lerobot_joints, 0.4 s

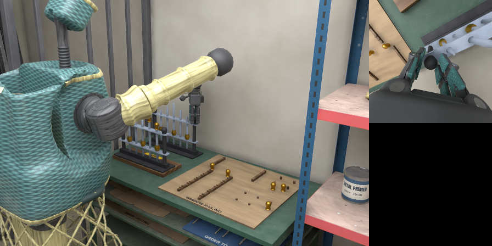R joints 110 16 59 85 -67 -68 -81, 820 34 220, 1 0 -100, 64 77 1, 35. Torso joints 774. Base. Camera -709 -1331 915, 69 65 -33, 69 -73 0
{"j1.pos": 109.8, "j2.pos": 16.0, "j3.pos": 59.0, "j4.pos": 84.5, "j5.pos": -67.4, "j6.pos": -67.9, "j7.pos": -81.2, "grip.pos": 31, "t1.pos": 774.4, "forward.pos": 0.0, "left.pos": 0.0, "turn_left.pos": 0.0}

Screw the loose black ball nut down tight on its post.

{"j1.pos": 108.9, "j2.pos": 16.4, "j3.pos": 60.3, "j4.pos": 84.4, "j5.pos": -68.3, "j6.pos": -68.7, "j7.pos": -89.0, "grip.pos": 31, "t1.pos": 774.6, "forward.pos": 0.0, "left.pos": 0.0, "turn_left.pos": 0.0}
